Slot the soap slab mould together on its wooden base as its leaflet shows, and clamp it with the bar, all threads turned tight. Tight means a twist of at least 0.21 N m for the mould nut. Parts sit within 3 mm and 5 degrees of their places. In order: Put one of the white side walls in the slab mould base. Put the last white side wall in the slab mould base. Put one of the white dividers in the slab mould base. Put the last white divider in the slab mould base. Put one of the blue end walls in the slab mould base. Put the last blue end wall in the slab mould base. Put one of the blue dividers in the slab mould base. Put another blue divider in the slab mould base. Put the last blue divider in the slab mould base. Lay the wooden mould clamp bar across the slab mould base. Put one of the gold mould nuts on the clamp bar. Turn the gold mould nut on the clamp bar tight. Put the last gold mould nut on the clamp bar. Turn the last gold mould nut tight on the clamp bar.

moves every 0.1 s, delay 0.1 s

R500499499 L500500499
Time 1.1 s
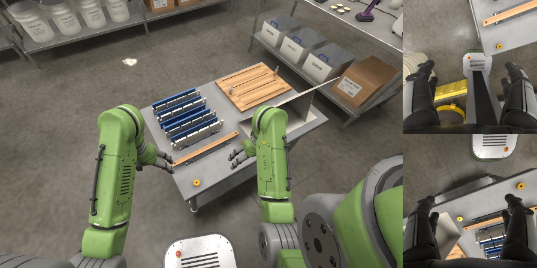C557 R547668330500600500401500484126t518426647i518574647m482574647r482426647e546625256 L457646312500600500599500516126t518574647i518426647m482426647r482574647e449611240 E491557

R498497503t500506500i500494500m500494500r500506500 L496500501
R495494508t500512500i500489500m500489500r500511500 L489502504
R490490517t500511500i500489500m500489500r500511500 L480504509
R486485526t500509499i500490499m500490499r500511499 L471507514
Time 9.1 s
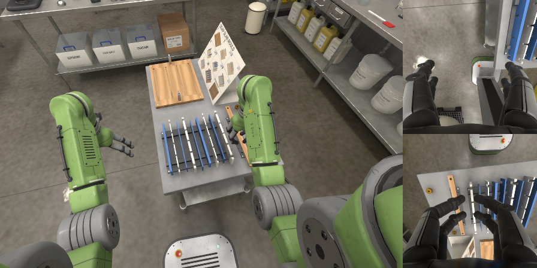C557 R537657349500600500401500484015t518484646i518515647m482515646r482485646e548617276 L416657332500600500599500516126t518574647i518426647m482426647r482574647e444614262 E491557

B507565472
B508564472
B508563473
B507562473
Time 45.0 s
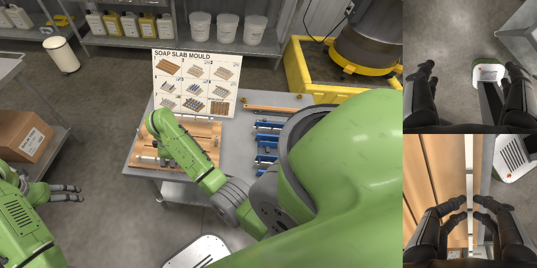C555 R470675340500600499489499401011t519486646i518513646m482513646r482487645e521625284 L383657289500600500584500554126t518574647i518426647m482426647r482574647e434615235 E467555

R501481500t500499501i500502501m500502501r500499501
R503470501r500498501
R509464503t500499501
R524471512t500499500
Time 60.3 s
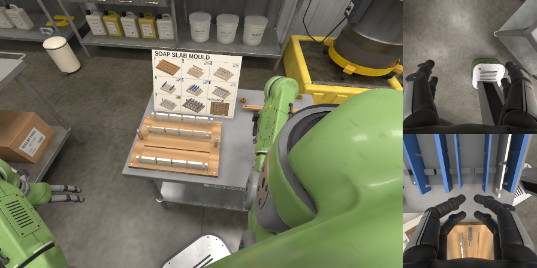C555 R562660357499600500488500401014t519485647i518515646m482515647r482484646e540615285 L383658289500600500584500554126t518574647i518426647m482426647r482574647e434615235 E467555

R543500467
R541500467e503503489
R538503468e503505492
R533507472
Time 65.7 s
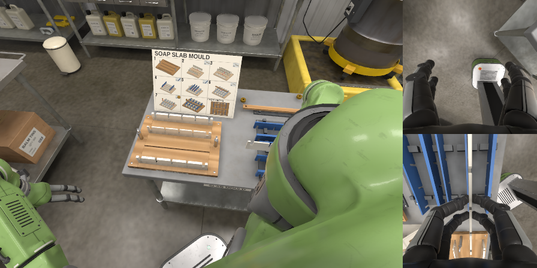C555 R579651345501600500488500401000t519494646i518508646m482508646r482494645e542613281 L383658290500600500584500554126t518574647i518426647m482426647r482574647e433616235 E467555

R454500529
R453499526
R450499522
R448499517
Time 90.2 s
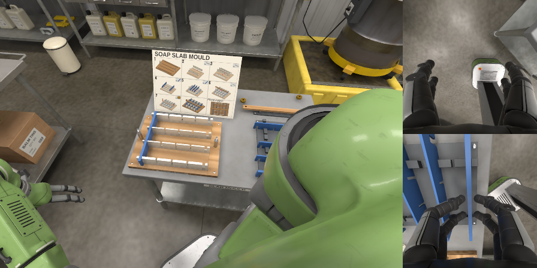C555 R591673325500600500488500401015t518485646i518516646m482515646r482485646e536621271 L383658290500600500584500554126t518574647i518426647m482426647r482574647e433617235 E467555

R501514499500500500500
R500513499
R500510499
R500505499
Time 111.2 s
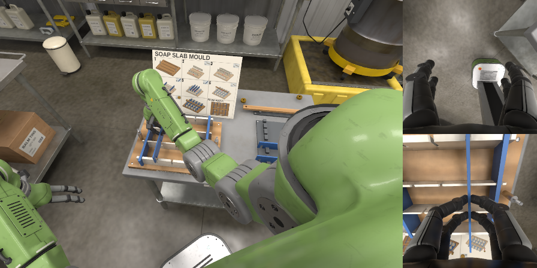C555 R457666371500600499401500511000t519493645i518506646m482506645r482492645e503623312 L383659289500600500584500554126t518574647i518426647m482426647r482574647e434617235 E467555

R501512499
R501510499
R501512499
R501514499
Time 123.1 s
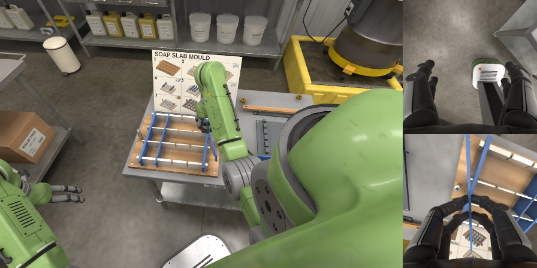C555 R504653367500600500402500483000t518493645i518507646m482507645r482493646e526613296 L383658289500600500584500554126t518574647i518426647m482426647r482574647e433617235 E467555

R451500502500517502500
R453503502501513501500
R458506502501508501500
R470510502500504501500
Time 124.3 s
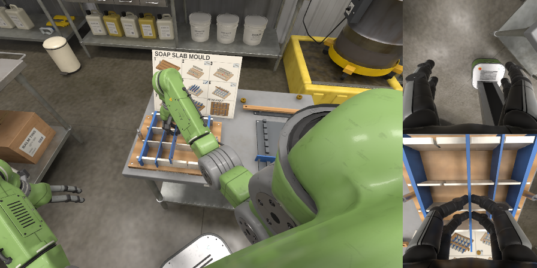C555 R473661369499600500401499511000t518493645i518507646m482507645r482493646e513617305 L383658289500600500584500554126t518574647i518426647m482426647r482574647e434617235 E467555

hold
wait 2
R501499500
hold
hold
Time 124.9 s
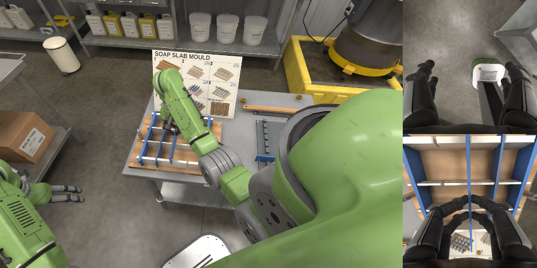C555 R474662369499600500401499511000t518493645i518507646m482507645r482493646e513617305 L383658289500600500584500554126t518574647i518426647m482426647r482574647e434617235 E467555

R501499499
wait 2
R501501499500501501500
R501504499500502501500
R501506500
R501508500
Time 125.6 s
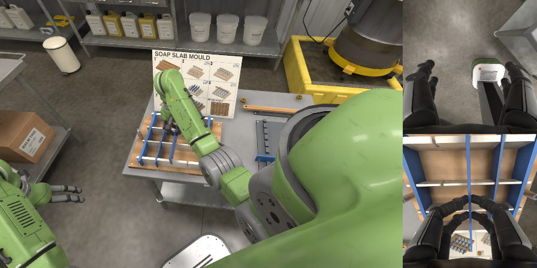C555 R474663369498600500401498512000t518493645i518507646m482507645r482493646e514618305 L383658289500600500584500554126t518574647i518426647m482426647r482574647e434617235 E467555

R501511499
R501513499
R500513499
R500511499
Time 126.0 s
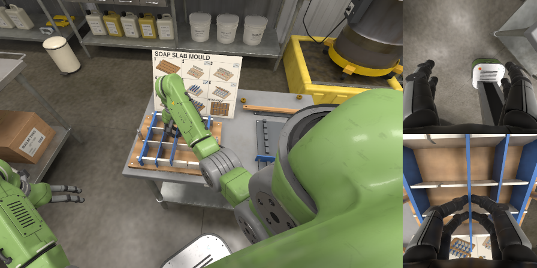C555 R474668369498600500401498512000t518493645i518507646m482507645r482493646e514621304 L383658289500600500584500554126t518574647i518426647m482426647r482574647e434617235 E467555

R501512499
R501514499
R501512499
R501508499t500531479m500458465r500543466
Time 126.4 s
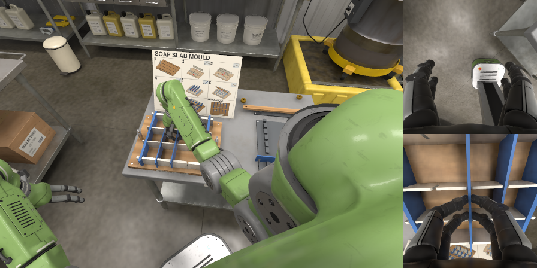C555 R474674369498600500401498512000t518493645i518507646m482507645r482493646e514623304 L383658289500600500584500554126t518574647i518426647m482426647r482574647e434617235 E467555

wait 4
Rt500517491i500474485m500476486r500525486
Rt500501500i500499500m500499500r500501500
Rt500499500i500501500m500501500r500499500
Rt500499500i500501500m500501500r500499500
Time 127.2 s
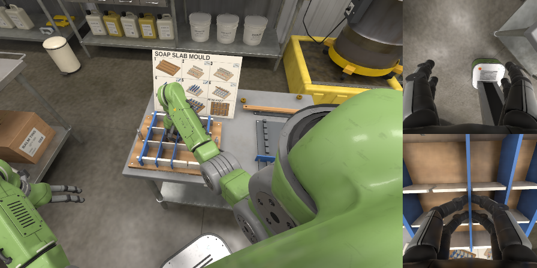C555 R474676369498600500401498512000t518492646i518508647m482508646r482493646e514624304 L383658289500600500584500554126t518574647i518426647m482426647r482574647e434617235 E467555

Rt500498499i500501499m500501499r500499499
R500501499t500498499i500501499m500501499r500498499
Rt500494500i500507499m500505500r500494500
Rm500506501r500493501
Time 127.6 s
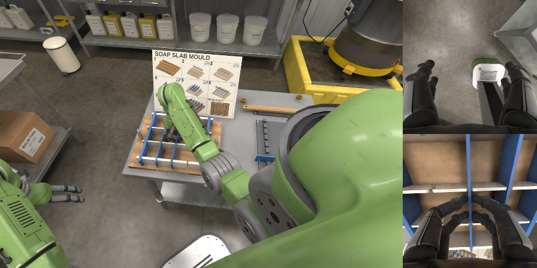C555 R474676369498600500401498512005t518489645i518510646m482510645r482490646e514624304 L383658289500600500584500554126t518574647i518426647m482426647r482574647e434617235 E467555

Ri500505500m500504501r500495501
Rt500499501
Ri500500501
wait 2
R501499499
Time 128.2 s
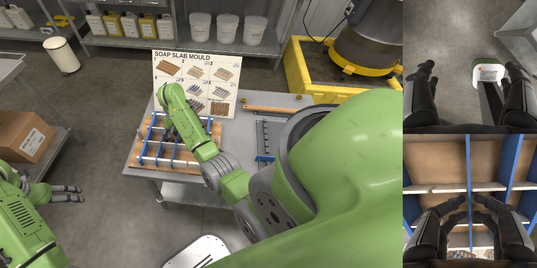C555 R474676369498600500401498512015t518485647i518516647m482515646r482484647e514624304 L383658289500600500584500554126t518574647i518426647m482426647r482574647e434617235 E467555

hold
R501495499
R501487499
R502477500500497500500
R504468499500492500500
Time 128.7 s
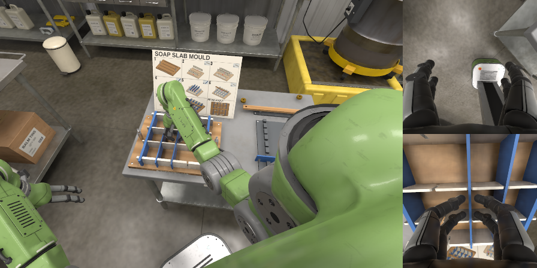C555 R474671369498600500401498511015t518485647i518516647m482515646r482484647e514622304 L383658289500600500584500554126t518574647i518426647m482426647r482574647e434617235 E467555

R516469499500487500500
R534479498500484500500
R547489497500482499500
R552496497500482499500
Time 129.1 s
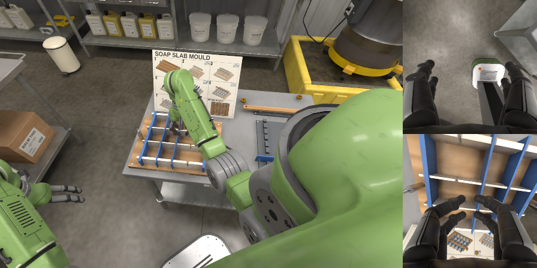C555 R484661369497600500400497491015t518485647i518516647m482515646r482484647e518618302 L383658289500600500584500554126t518574647i518426647m482426647r482574647e434617235 E467555

R552499497499482499500
R552500497499482499500e519492487 Le499501501
R552501496500481499500
R552501495500481499500
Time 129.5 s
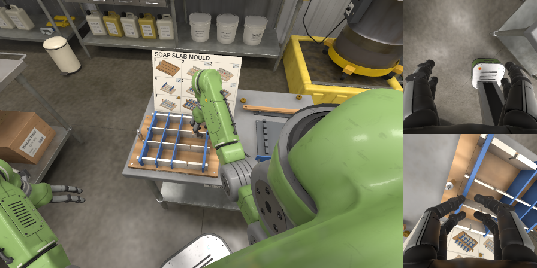C555 R506661368497600500406497465015t518485647i518516647m482515646r482484647e526618296 L383659289500600500584500554126t518574647i518426647m482426647r482574647e433618235 E467555

R552500494500482499500
R551500493500482499500
R551500492500482499500
R551500491500482498500
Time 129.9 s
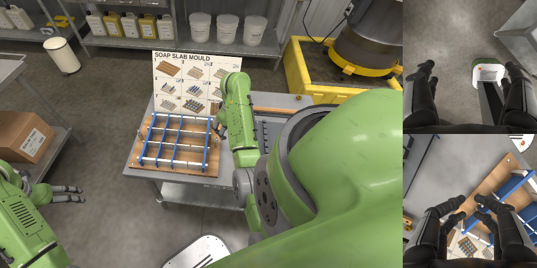C555 R531662365498600499422498438015t518485647i518516647m482515646r482484647e534615290 L383659289500600500584500554126t518574647i518426647m482426647r482574647e433618235 E467555

R551500490501482498500
R551500488500482499500e509501493
R550500487500482499500e509504496
R549500486500482499500e508503496
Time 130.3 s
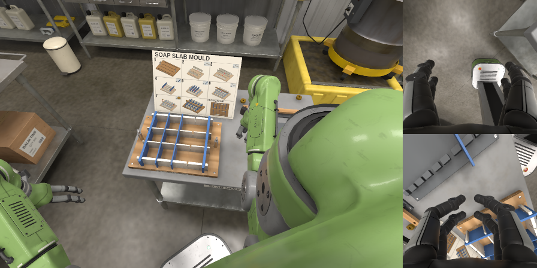C555 R550661361498600500439499421015t518485647i518516647m482515646r482484647e537614287 L383659289500600500584500554126t518574647i518426647m482426647r482574647e433618235 E467555

R549500484500482499500e508501496
R548500481500482499500e508500495
R547499479500482499500e508500495
R546499478500482499500e508500496
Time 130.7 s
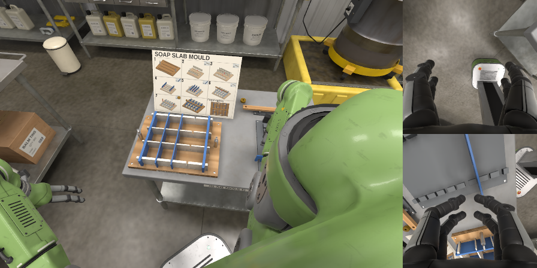C555 R571661354499600500463499407015t518485647i518516647m482515646r482484647e541614285 L383659289500600500584500554126t518574647i518426647m482426647r482574647e433618235 E467555

R544503478500483499500
R540507480500485499500
R532511484500490499500
R520515489
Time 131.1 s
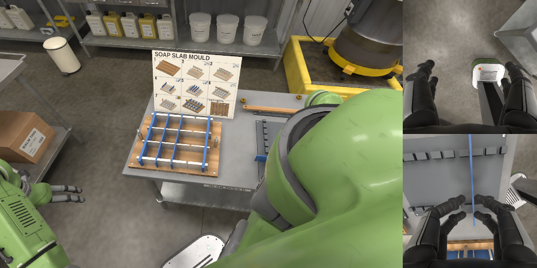C555 R590664344499600500487500401015t518485647i518516647m482515646r482484647e545614284 L383659290500600500584500554126t518574647i518426647m482426647r482574647e433618236 E467555

R510515493
R505512497
R502508498
R500505498
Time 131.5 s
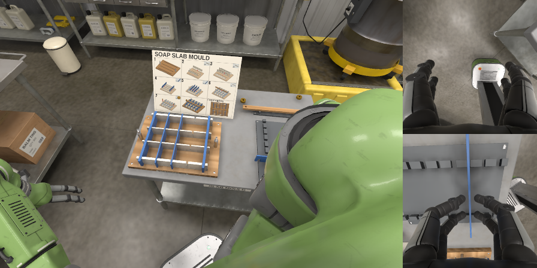C555 R593669343499600500487500401015t518485647i518516647m482515646r482484647e546617283 L383659290500600500584500554126t518574647i518426647m482426647r482574647e433618235 E467555

R500503499
R500501499
hold
hold
hold
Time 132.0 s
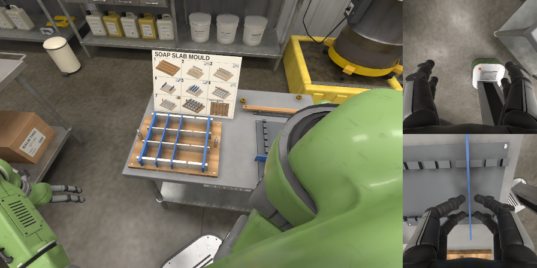C555 R593671343500600500487500401015t518485647i518516647m482515646r482484647e546617283 L383659289500600500584500554126t518574647i518426647m482426647r482574647e433618235 E467555

hold
hold
R499500499
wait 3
R500504499
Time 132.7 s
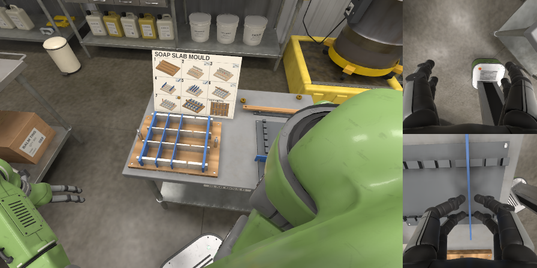C555 R593671343500600500487500401015t518485647i518516647m482515646r482484647e545618283 L383659289500600500584500554126t518574647i518426647m482426647r482574647e433618235 E467555

R500509499
R501513499
R501514499501499499500
R500512499
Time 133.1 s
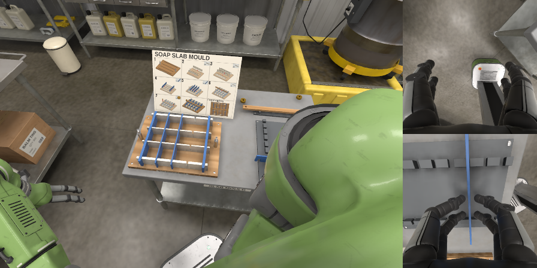C555 R593675343500600500487500401015t518485647i518516647m482515646r482484647e545619283 L383659289500600500584500554126t518574647i518426647m482426647r482574647e433618235 E467555

R499509499
R500505499
hold
hold
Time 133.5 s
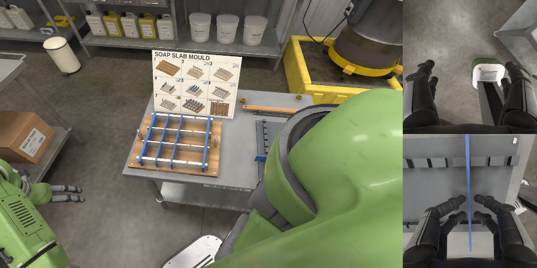C555 R593679343500600500488500401015t518485647i518516647m482515646r482484647e545621282 L383659289500600500584500554126t518574647i518426647m482426647r482574647e433618235 E467555

Rt500503500i500496500m500498501r500503500
Rt500505500i500494500m500496501r500505500
Rt500506500i500494500r500505500
Rt500505500i500494500m500494500r500505500
Rt500505500i500494500m500494500r500505500
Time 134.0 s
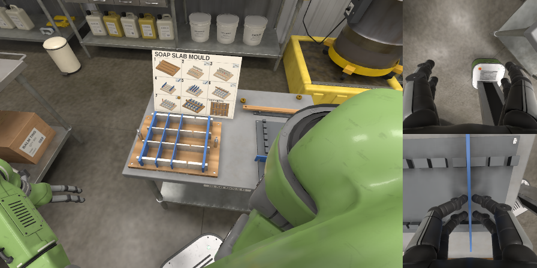C555 R593679343500600500488500401004t518490647i518511647m482512647r482489647e545621282 L383659289500600500584500554126t518574647i518426647m482426647r482574647e433618235 E467555

Rt500501500i500498500m500494500r500505500
Ri500499499m500498499r500503500
Rt500514493i500479489m500480490r500518491
Rt500527484i500463475m500464475r500535476
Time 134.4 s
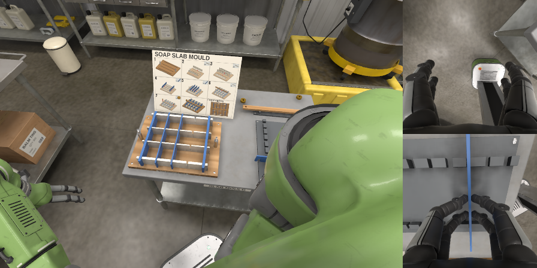C555 R593679343500600500488500401002t518491647i518509648m482509648r482491648e545621282 L383659290500600500584500554126t518574647i518426647m482426647r482574647e433618236 E467555

Rt500534476i500454462m500455462r500545463
Ri500455463m500456463r500543464
Rm500456464r500543465
hold
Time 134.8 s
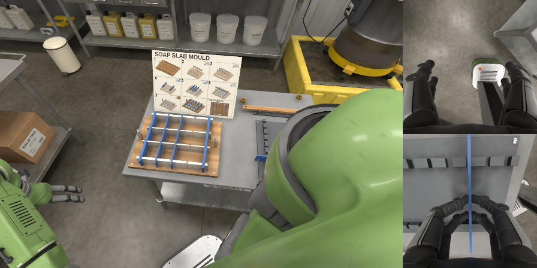C555 R593679343500600500488500401000t518494646i518507646m482507646r482493646e545621282 L383659289500600500584500554126t518574647i518426647m482426647r482574647e433618235 E467555

Rt500532478
hold
R500498499
R500491499
R500481499
R500468499500501500500
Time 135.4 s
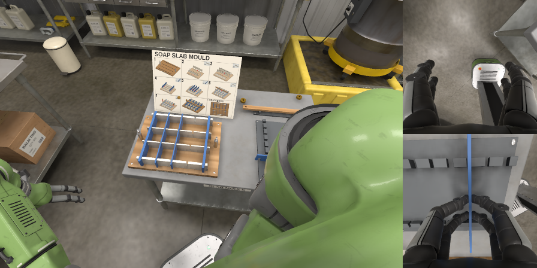C555 R593675343501600501488501401000t518494646i518507646m482507646r482493646e545620282 L383659289500600500584500554126t518574647i518426647m482426647r482574647e433618235 E467555

R499459499500502501500
R495456501499508501500
R489459504499515500500e501487506
R476471510500519500500 Le500497500
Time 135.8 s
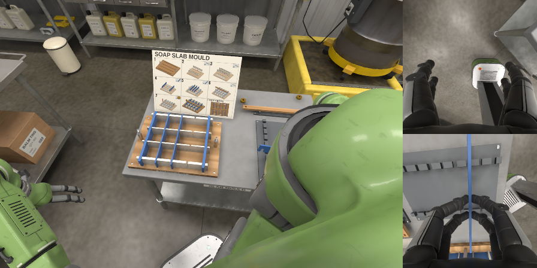C555 R591657344501600500476500403000t518494646i518507646m482507646r482493646e545613284 L383659290500600500584500554126t518574647i518426647m482426647r482574647e433618236 E467555

R464485516500519501500
R458494519499519501500
R456498519500519501500
R457499518500518501500
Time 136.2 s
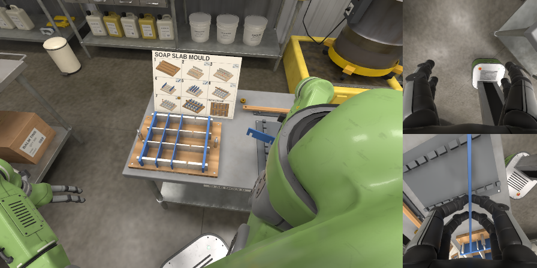C555 R576654351501600500452500412000t518494646i518507646m482507646r482493646e543614285 L383659290500600500584500554126t518574647i518426647m482426647r482574647e433618235 E467555

R457500517500518501500
R456500516500519501500
R455499515500519501500
R455499514500519501500
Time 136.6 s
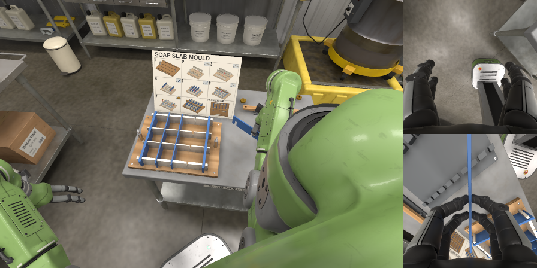C555 R557654358500600499429500429000t518494646i518507646m482507646r482493646e540616287 L383659289500600500584500554126t518574647i518426647m482426647r482574647e433618235 E467555

R455499513501519501500
R455499512501518501500
R455499511500518501500
R455499509500518500500
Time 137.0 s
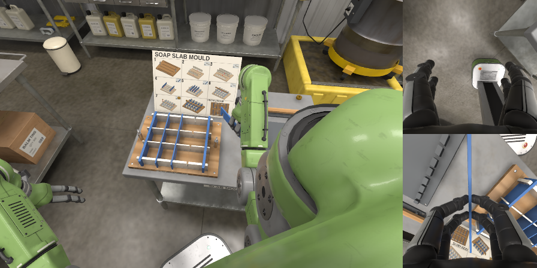C555 R534654365500600499411500455000t518494646i518507646m482507646r482493646e535619293 L383659289500600500584500554126t518574647i518426647m482426647r482574647e433618235 E467555

R455499507500518500500
R453499504501519501500
R453498502501519501500
R453499500500519501500
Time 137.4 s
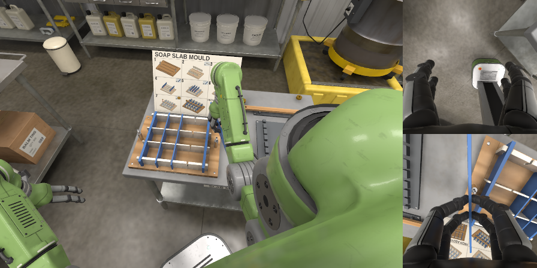C555 R517654368501600500402501478000t518494646i518507646m482507646r482493646e530619297 L383659289500600500584500554126t518574647i518426647m482426647r482574647e433618235 E467555

R454499498500518501500
R457501497500517501500
R460504497501516501500
R470510497501510501500
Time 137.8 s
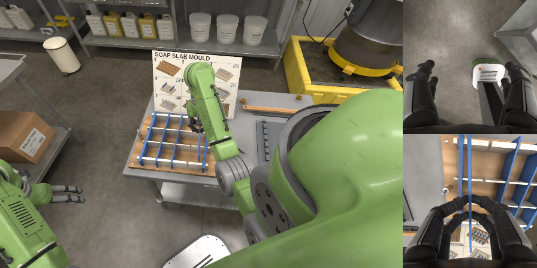C555 R497655367501600499400501505000t518494646i518507646m482507646r482493646e523619300 L383659289500600500584500554126t518574647i518426647m482426647r482574647e434618235 E467555

R481514498
R492513499
R499510499
R502507499
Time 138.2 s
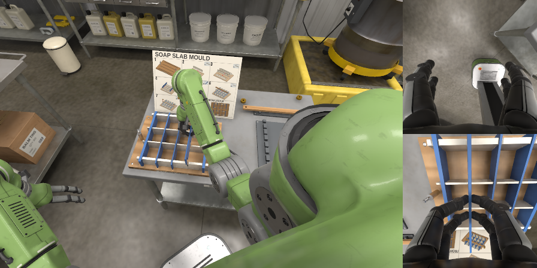C555 R489660367500600500401500511000t518494646i518507646m482507646r482493646e520624301 L383659289500600500584500554126t518574647i518426647m482426647r482574647e434618235 E467555

R501504499
R501501499
hold
hold
hold
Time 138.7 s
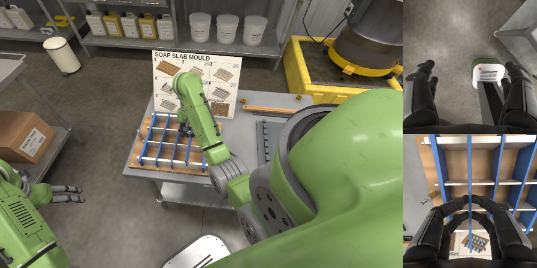C555 R489662367500600500401500511000t518494646i518507646m482507646r482493646e520626301 L383659289500600500584500554126t518574647i518426647m482426647r482574647e434618235 E467555

R501502499500500502500
R502505500499500504500
R502506500
R501508499
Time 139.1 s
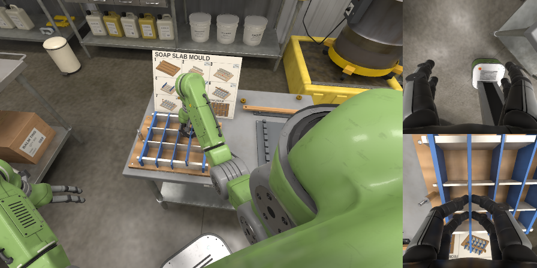C555 R490664367496600499401497511000t518494646i518507646m482507646r482493646e521628301 L383659289500600500584500554126t518574647i518426647m482426647r482574647e434618235 E467555

R500512499
R500513499
R500512499
R501511499
